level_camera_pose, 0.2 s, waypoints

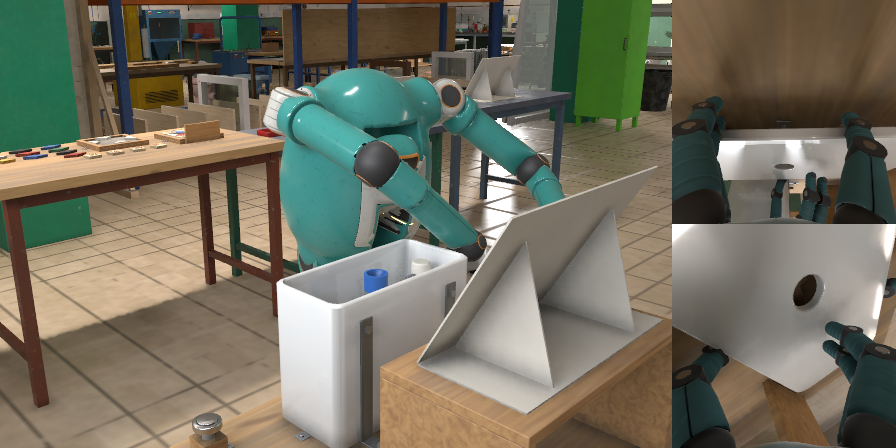R 388 709 1438, 42 90 -11, 89 -38 26, 100, tips 0 -64 144, 12 53 147, -12 52 147. L 484 734 1561, -27 93 -25, 63 -3 -78, 126, tips 0 75 145, 12 -74 147, -12 -75 146. Base. Camera 774, 0 29 96, 100 2 0
R597677610542590489589462526100t500500500i500500500m500500500 L621683640473593475563497422126t500500500i500500500m500500500 B500500500

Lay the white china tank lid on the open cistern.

R599675612544589490588459524085t500524502 L619681638472593474562497422126m500502501
